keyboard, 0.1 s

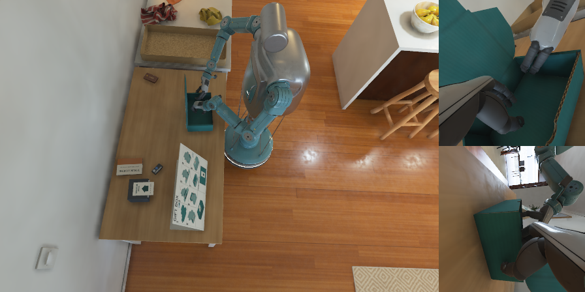R -63 1492 1034, -64 72 -28, 18 -21 -96, 29, tips 14 25 123, 21 70 125, 4 69 125. L -40 1489 907, 0 100 0, 93 0 -36, 32, tips 15 -24 124, 21 -71 126, 5 -71 125. Base. Camera 1544, 6 91 41, 100 -6 0

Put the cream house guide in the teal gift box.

R> d7 r11 i2 e1 l1 z6 thumb 1 -1 1 index 0 -2 1 L> a1 r11 z3
